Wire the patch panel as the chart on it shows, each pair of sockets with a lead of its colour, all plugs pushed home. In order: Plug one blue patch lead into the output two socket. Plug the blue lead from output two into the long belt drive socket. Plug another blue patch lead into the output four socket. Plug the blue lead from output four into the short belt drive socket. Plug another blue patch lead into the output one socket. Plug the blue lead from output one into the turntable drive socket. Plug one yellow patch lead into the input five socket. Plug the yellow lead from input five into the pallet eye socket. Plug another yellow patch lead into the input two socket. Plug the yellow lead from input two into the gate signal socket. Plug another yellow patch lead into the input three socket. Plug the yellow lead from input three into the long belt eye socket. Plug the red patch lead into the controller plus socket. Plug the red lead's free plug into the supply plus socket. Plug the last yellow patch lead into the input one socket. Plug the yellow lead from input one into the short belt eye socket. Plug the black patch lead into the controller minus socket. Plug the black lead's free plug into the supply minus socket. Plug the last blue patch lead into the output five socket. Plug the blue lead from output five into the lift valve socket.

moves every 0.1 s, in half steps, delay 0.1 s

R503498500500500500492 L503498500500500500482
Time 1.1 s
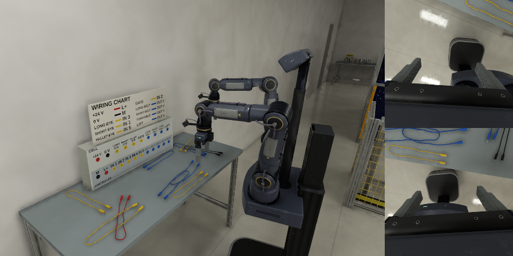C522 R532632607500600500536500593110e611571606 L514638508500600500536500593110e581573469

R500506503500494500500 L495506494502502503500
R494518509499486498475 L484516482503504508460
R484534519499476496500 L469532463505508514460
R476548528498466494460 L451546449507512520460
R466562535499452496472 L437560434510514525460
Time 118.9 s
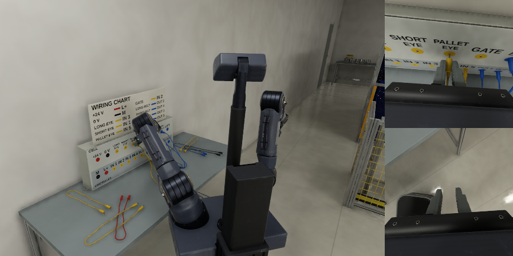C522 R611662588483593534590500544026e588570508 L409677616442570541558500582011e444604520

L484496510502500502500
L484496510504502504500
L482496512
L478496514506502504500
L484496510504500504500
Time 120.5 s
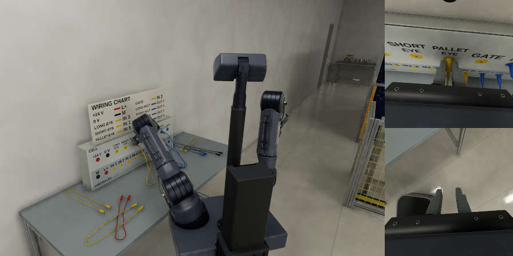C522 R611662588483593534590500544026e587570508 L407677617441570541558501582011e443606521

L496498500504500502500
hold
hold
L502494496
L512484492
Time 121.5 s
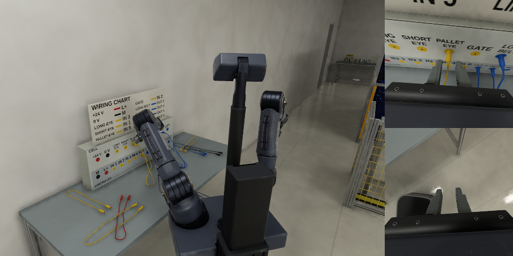C522 R611663588483593534590500544026e588570508 L416668609441568543559500581026e446596513

L520506410498520500500
L506524394498526498500
L496538382498530498500
L492542378500534498500
L490542386500536498500
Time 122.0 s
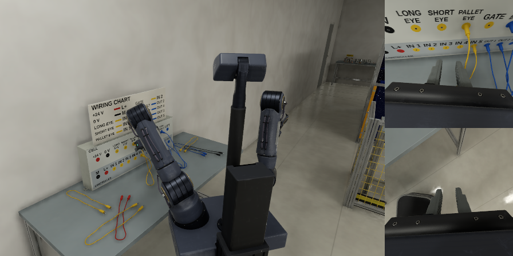C522 R611662588483593534590500544026e588570508 L418674583452568555576500565026e444584490

L490538398498538498500
L490534414498538500500
L490526436498534500500
L490522452498530500500
L492516460500528500500
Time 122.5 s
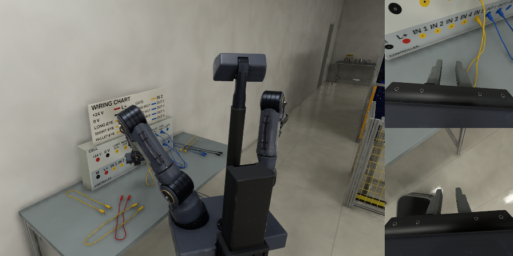C522 R611662588483593534590500544026e587570508 L416682563472569566592500539026e440583473

L490516458500528500500
L488516458500530500500
L486516462500532500500
L484516462500532500500
L482516460500536500500
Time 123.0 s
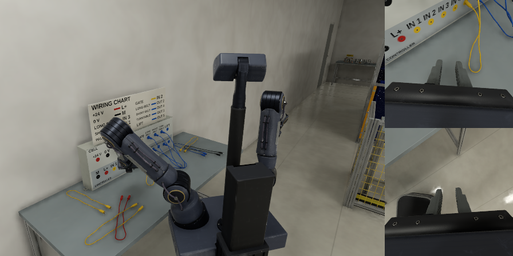C522 R611662588483593534590500544026e588570508 L413687554491570571599500513026e428592455

L480518454500548500500
L474522448500558500500
L472524446500560500500
L474522450500562500500
L476520454500562500500
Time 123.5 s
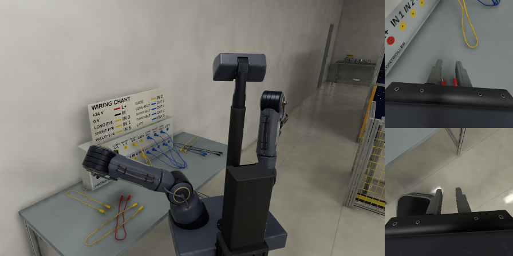C522 R611662588483593534590500544026e587570508 L406692541525570567594500465026e417612439

L474520456500564500500
L474520458498562500500
L472520458498562500500
L472520456498562500500
L472520456498562500500
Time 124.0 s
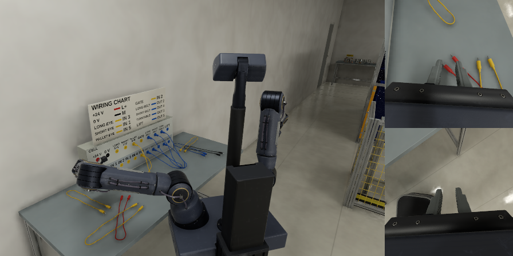C522 R611662588483593534590500544026e587570508 L399697531554570546565500424026e410626442

L470518456500562500500
L470518456500562500500
L470518456498562500500
L474520460498556502500
L484526468500546502500
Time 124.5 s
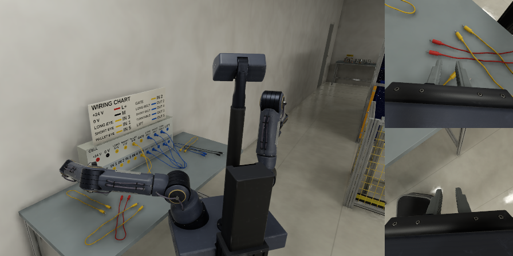C522 R611662588483593534590500544026e587570508 L390703519571570508512500401026e403641461

L494528474500534502500
L504528484498522502500
L510524492498512502500
L510518496500506500500
L506508496
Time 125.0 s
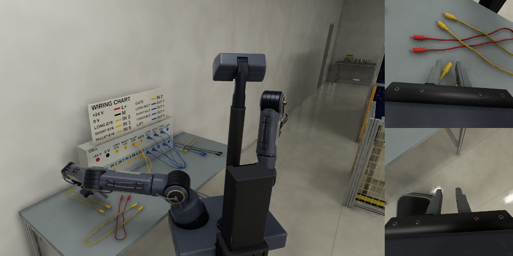C522 R611662588483593534590500544026e587570508 L390710515571570495493500400026e402645466

L504502498
hold
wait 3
L506510500500498502500
L510524502500496502500
L510536502500496500500
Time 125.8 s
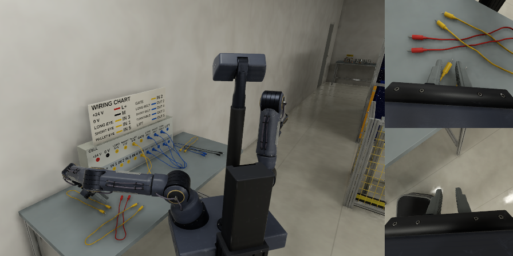C522 R611662588483593534590500544026e587570508 L391712515571571495493500400026e402645465

L510540502500496500500
L506536500
L504526498
L502512498
hold
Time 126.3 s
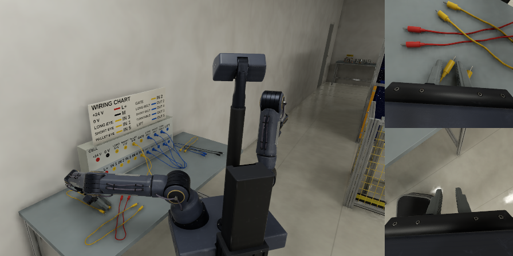C522 R611662588483593534590500544026e587570508 L392721515571571497496500400026e402650466

hold
L502498498500500500474
hold
L502498500
hold
hold
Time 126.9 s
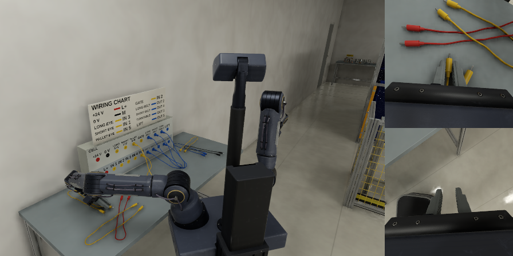C522 R611662588483593534590500544026e587570508 L392721516571571497496500400012e402650466

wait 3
L502480498
L504460500500498500500
L510440506500490500500e502466478
L520438514500480500500
L530448522500468500500
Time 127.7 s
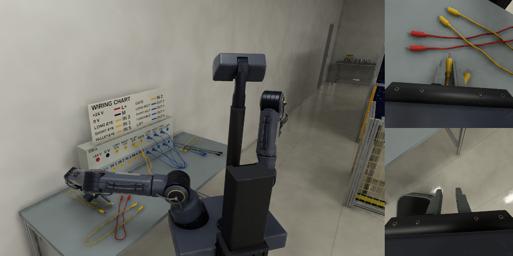C522 R611662588483593534590500544026e587570508 L393713517571571500500500400012e402644461

L540462530500458500500
L548470536502448500500
L552470542502440500500
L552470544502436500500
L552472546500436500500
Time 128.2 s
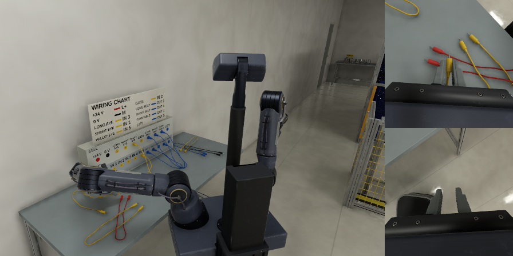C522 R611662588483593534590500544026e587570508 L404704526564571530542500409012e407630446

L548474546500436500500e532446452
L544474548502434500500
L536478548502436500500
L532480552502436500500
L526486554500436500500
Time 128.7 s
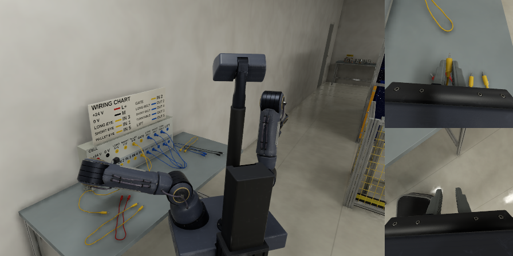C522 R611662588483593534590500544026e587570508 L415698538538571559584500446012e415616439

L522488558500434500500
L518492560500436500500
L512494560500438502500
L506496562502438502500
L500496560502442502500e534448620
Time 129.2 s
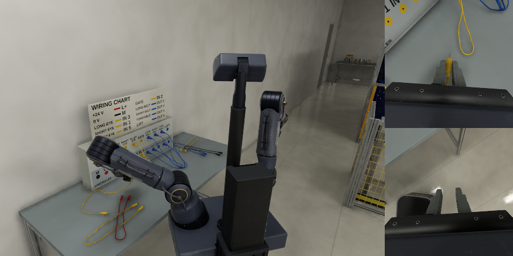C522 R611662588483593534590500544026e587570508 L420697554501571570600500500012e422599460

L494500562500440500500e528470618
L490506562498438500500
L490508564498438502500
L492508568500436502500
L490508566500440502500
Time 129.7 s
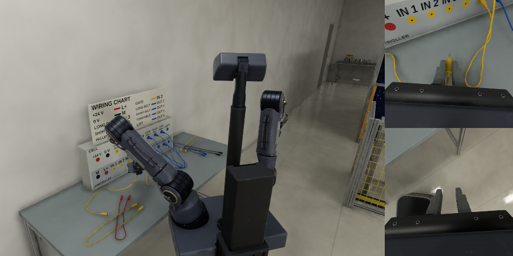C522 R611662588483593534590500544026e588570508 L418698570464571561586500552012e429596490

L484508562500448500500
L472510560500458500500
L458510558500470500500
L456510550500482500500
L464506534
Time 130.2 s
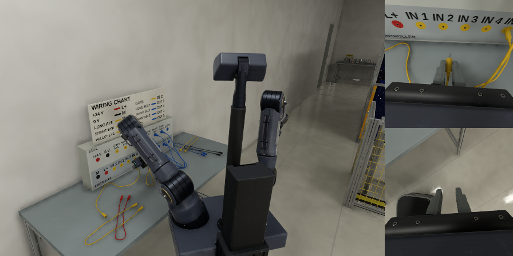C522 R611662588483593534590500544026e588570508 L412701585444571543561500579012e432603506

L476502518502498500500
L486500508
L494498504
hold
L500498500
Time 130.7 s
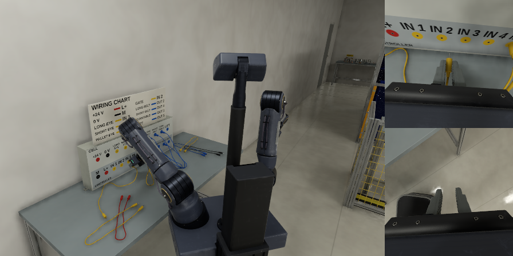C522 R611662588483593534590500544026e588570508 L406702591442571541558500581012e431607509

hold
hold
L490502494
L478506492
L466510492
L464508498
